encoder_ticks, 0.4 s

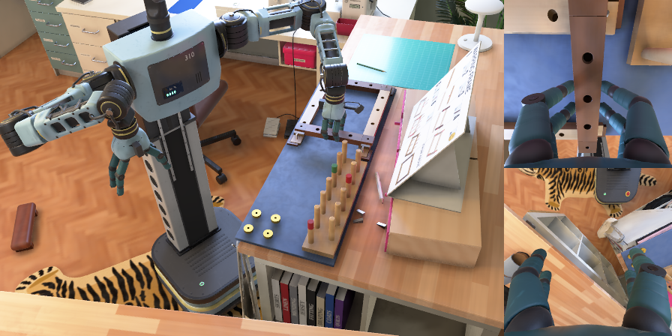R joints 116 69 -88 111 109 -111 -45, 401 -301 1218, 0 0 -100, 0 100 0, 112, tips 19 -66 131, 19 66 131, -19 66 131, -19 -66 131. L joints 88 77 -99 112 -94 80 -26, 422 348 984, 0 0 -100, 49 -87 0, 30, tips 19 22 130, 19 -24 131, -19 -23 131, -19 23 131. Torso joints 768. Base. Camera 1314 -574 2049, -61 40 -69, 62 78 -9
3366,2832,1048,3305,3286,786,1540,112,19,-66,131,19,66,131,-19,66,131,-19,-66,131,3052,2927,922,3320,975,2957,1753,30,19,22,130,19,-24,131,-19,-23,131,-19,23,131,768,0,0,2048

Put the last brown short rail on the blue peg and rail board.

3366,2832,1048,3306,3286,786,1540,112,19,-66,131,19,66,131,-19,66,131,-19,-66,131,3049,2913,922,3332,963,2957,1775,15,19,7,125,19,2,121,-19,3,120,-19,-2,121,768,0,0,2048
